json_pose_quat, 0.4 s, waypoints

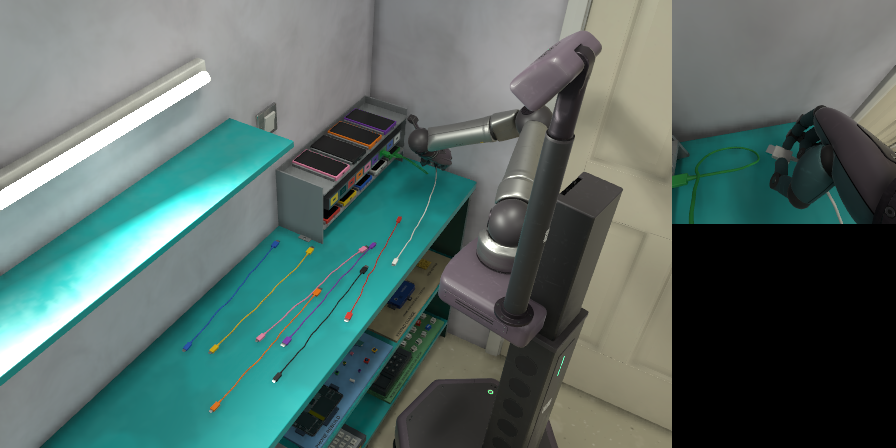R 547 -370 885, 40 -18 -90, -42 -91 0, 4, tips 19 33 106, 18 60 108, 7 44 63, -10 40 57, -21 41 51. Base. Camera -466 1209 2165, 52 -57 -64, -73 -68 1
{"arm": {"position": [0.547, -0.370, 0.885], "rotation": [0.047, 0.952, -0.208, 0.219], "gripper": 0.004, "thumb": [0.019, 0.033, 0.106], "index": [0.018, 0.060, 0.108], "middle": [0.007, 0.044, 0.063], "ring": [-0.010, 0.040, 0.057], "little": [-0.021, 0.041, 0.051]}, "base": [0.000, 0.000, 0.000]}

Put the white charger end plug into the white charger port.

{"arm": {"position": [0.570, -0.373, 0.931], "rotation": [0.009, 0.974, -0.037, 0.225], "gripper": 0.000, "thumb": [0.018, 0.038, 0.104], "index": [0.019, 0.053, 0.105], "middle": [0.007, 0.045, 0.063], "ring": [-0.011, 0.043, 0.056], "little": [-0.022, 0.042, 0.051]}}
